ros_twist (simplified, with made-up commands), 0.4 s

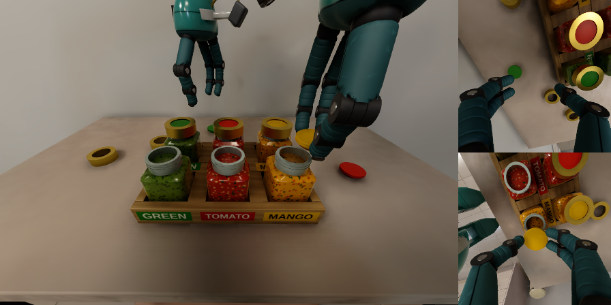R 342 -93 118, 1 -1 -100, 96 -29 1, 34, tips 0 -25 145, 12 25 147, -12 26 147. L 524 52 115, 0 0 -100, -92 38 0, 65, tips 0 41 145, 12 -40 147, -12 -41 147. Base. Head 0 35. Camera 197 0 193, 82 0 -57, 0 -100 0

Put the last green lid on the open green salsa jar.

right_twist: {linear: {x: 0.000, y: 0.000, z: 0.000}, angular: {x: 0.00, y: 0.00, z: 0.00}}
right_gripper: {position: 0.019}
right_thumb: {thumb_x: 0.000, thumb_y: -0.007, thumb_z: 0.001}
right_index: {index_x: 0.000, index_y: 0.006, index_z: -0.001}
right_middle: {middle_x: 0.000, middle_y: 0.005, middle_z: 0.001}
left_twist: {linear: {x: 0.117, y: -0.037, z: -0.133}, angular: {x: 0.00, y: -0.02, z: 0.10}}
left_gripper: {position: 0.065}
left_thumb: {thumb_x: 0.000, thumb_y: 0.000, thumb_z: 0.000}
left_index: {index_x: 0.000, index_y: 0.000, index_z: 0.000}
left_middle: {middle_x: 0.000, middle_y: 0.000, middle_z: 0.000}
cmd_vel: {linear: {x: 0.000, y: 0.000}, angular: {z: 0.000}}
head: {pan: 0.00, tilt: 0.00}
